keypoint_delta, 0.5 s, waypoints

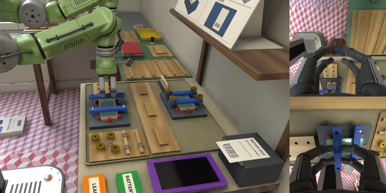R -110 452 737, 2 100 -9, 21 -9 -97, 14, tips 18 -15 130, 18 15 130, -18 15 130, -18 -15 130. L -129 391 1037, 0 100 0, 99 0 17, 21, tips 19 19 147, 18 -18 146, -18 -18 146, -18 18 146. Base. Camera 512, 3 52 85, 100 -5 0

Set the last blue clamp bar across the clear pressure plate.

R500499496503498492496502520t500504497i500492495m500493496r500509496 L500500500t500500500i500500500m500500500r500500500
